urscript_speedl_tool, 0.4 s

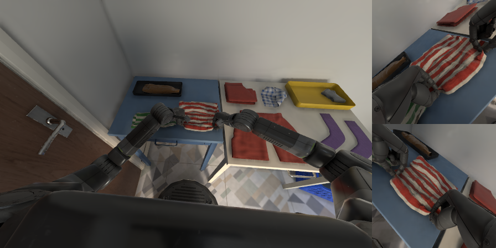R 158 592 364, -20 98 -6, -23 1 97, 0, tips 16 41 122, 17 54 123, 7 44 64, -10 41 57, -22 41 52. L -26 592 391, 13 99 -6, -33 -1 -94, 0, tips 16 -39 122, 17 -53 123, 7 -44 69, -10 -40 61, -21 -40 55. Base. Head 5 55. Camera 1374, 0 84 54, 100 0 0

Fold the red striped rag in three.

speedl(in_tool([0.000, 0.007, -0.001, 0.01, -0.01, 0.00]), a=5) # right
rq_move(255) # right
set_thumb([0.001, 0.015, -0.008]) # right
set_index([0.003, -0.012, -0.010]) # right
set_middle([0.000, 0.003, -0.002]) # right
set_ring([0.000, 0.002, -0.003]) # right
set_little([0.000, 0.000, 0.000]) # right
speedl(in_tool([-0.001, -0.009, 0.000, 0.00, 0.00, 0.00]), a=5) # left
rq_move(255) # left
set_thumb([0.000, -0.007, -0.003]) # left
set_index([0.000, 0.006, -0.004]) # left
set_middle([0.000, 0.000, -0.012]) # left
set_ring([0.000, -0.002, -0.008]) # left
set_little([-0.002, -0.001, -0.006]) # left
set_base([0.000, 0.000, 0.000])
set_head([0.00, 0.00])
